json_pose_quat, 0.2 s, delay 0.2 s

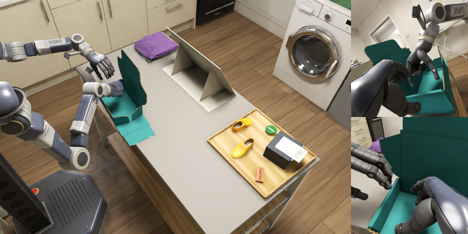R 511 51 74, 5 54 -84, 100 -9 0, 57, tips 16 -2 125, 15 96 126, 6 44 74, -10 40 66, -21 39 60. L 512 133 110, 5 -60 -80, -24 77 -59, 60, tips 15 -9 124, 21 -85 126, 4 -83 126, -12 -85 122, -28 -87 110. Base. Camera 142 -994 1111, 38 53 -76, 81 -59 0
{"right": {"position": [0.511, 0.051, 0.074], "rotation": [0.189, -0.709, -0.647, -0.208], "gripper": 0.057, "thumb": [0.016, -0.002, 0.125], "index": [0.015, 0.096, 0.126], "middle": [0.006, 0.044, 0.074], "ring": [-0.010, 0.040, 0.066], "little": [-0.021, 0.039, 0.060]}, "left": {"position": [0.512, 0.133, 0.110], "rotation": [0.017, 0.124, -0.940, 0.316], "gripper": 0.060, "thumb": [0.015, -0.009, 0.124], "index": [0.021, -0.085, 0.126], "middle": [0.004, -0.083, 0.126], "ring": [-0.012, -0.085, 0.122], "little": [-0.028, -0.087, 0.110]}, "base": [0.000, 0.000, 0.000]}

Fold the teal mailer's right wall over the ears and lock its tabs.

{"right": {"position": [0.506, 0.010, 0.106], "rotation": [0.208, -0.704, -0.639, -0.228], "gripper": 0.058, "thumb": [0.015, -0.002, 0.124], "index": [0.015, 0.096, 0.125], "ring": [-0.010, 0.040, 0.065], "little": [-0.021, 0.039, 0.059]}, "left": {"position": [0.515, 0.133, 0.124], "rotation": [0.034, 0.340, -0.908, 0.241], "gripper": 0.062, "index": [0.021, -0.086, 0.126], "middle": [0.004, -0.085, 0.126], "ring": [-0.012, -0.086, 0.122], "little": [-0.028, -0.090, 0.109]}}
